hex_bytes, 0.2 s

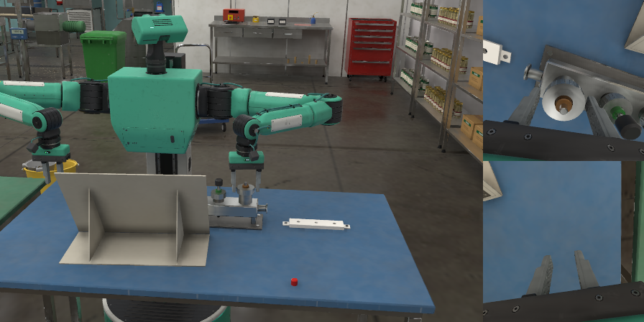R -614 662 1593, 1 100 0, -100 1 8, 33. L 26 667 1563, 0 100 -1, -100 0 -7, 67. Base. Camera 1634, 1 34 94, 100 -2 0

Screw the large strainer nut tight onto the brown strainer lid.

800800800800800800B368008008008007FE809645800800800
